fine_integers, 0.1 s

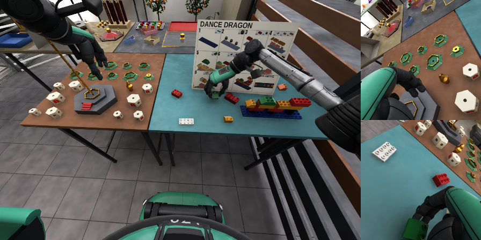R 604 -133 818, 0 0 -100, -4 100 0, 28, tips 15 22 124, 24 64 126, 6 65 125, -10 40 66, -21 39 59. L 514 286 1000, 0 1 -100, -96 -27 0, 60, tips 15 -9 125, 23 -84 126, 6 -84 125, -10 -41 66, -22 -39 60. Base. Head 3 44. Camera 163 4 1224, 57 4 -82, 5 -100 -1
60412,-13312,81808,573,-31410,-4,2757,1458,2182,12436,2376,6386,12575,614,6493,12508,-982,4004,6551,-2148,3889,5914,51358,28631,99965,-25063,18913,100,5980,1514,-908,12460,2334,-8403,12577,586,-8374,12516,-1031,-4050,6634,-2171,-3866,5979,0,0,0,516,7679

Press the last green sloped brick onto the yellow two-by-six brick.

60183,-14221,86365,-112,-31412,-3,1143,1858,5282,11436,2176,4986,12075,614,5293,12008,-983,4007,6294,-2043,3888,5659,51331,28629,99987,-25062,18912,91,5988,1496,-1006,12459,2330,-8396,12580,583,-8388,12517,-1036,-4057,6556,-2146,-3864,5983,0,8,0,517,7670
